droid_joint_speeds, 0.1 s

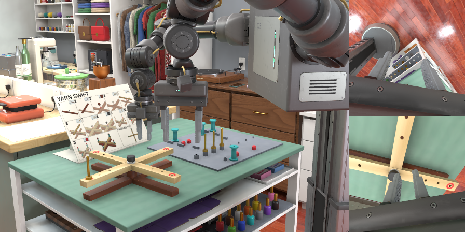R joints 91 46 -111 110 -70 -6 80, 466 -325 165, 0 0 -100, -95 31 0, 23. L joints 120 40 -114 134 -72 14 76, 401 259 335, 0 0 -100, 96 -27 0, 60. Torso joints 896. Base. Camera 509 1138 600, -10 -97 -24, -99 11 -1

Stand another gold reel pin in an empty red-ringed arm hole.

[-0.06, 0.61, -0.05, 0.57, 0.00, -0.29, -0.08, 0.79, 0.00, -0.01, 0.00, 0.00, 0.00, 0.00, 0.01, 0.46, 0.000, 0.000, 0.000, 0.00]
